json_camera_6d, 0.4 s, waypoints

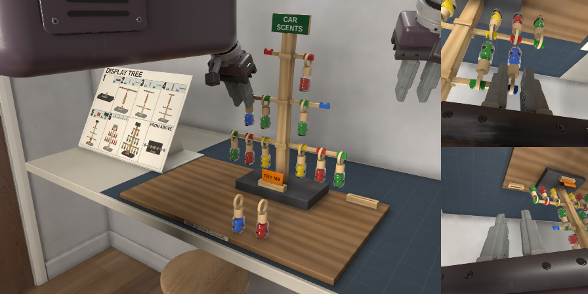R 299 -88 600, 7 66 75, -99 -7 15, 21. L 56 -113 933, 31 69 66, -79 -19 58, 21. Base. Camera 432, -1 -95 -32
{"right": {"position": [0.299, -0.088, 0.600], "rotation": [-0.155, 0.751, -0.642, -0.985, -0.071, 0.155], "gripper": 0.021}, "left": {"position": [0.056, -0.113, 0.933], "rotation": [-0.520, 0.703, -0.485, -0.794, -0.189, 0.578], "gripper": 0.021}, "base": [0.000, 0.000, 0.000]}

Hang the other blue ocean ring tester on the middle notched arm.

{"right": {"position": [0.226, -0.046, 0.636], "rotation": [-0.254, 0.746, -0.616, -0.958, -0.105, 0.268], "gripper": 0.021}, "left": {"position": [0.048, -0.119, 0.925], "rotation": [-0.533, 0.699, -0.477, -0.784, -0.195, 0.590], "gripper": 0.021}, "base": [0.000, 0.000, 0.000]}
